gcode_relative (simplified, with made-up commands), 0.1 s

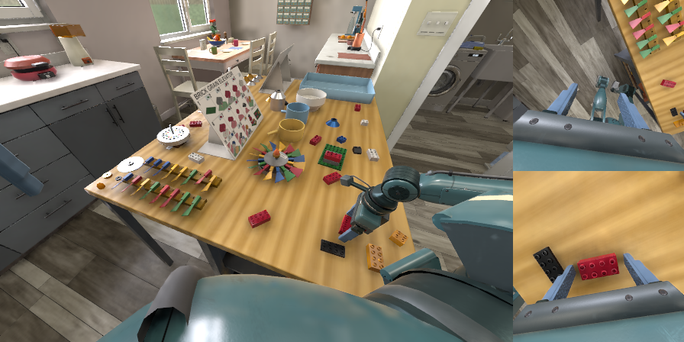R 264 -379 816, 13 11 -98, 60 -80 -1, 88. L 356 247 1121, 1 2 -100, 10 -100 -2, 73. Base. Head -20 44. Camera 107 -28 1298, 68 -25 -69, -34 -94 0

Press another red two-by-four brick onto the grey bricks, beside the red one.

G4 P0
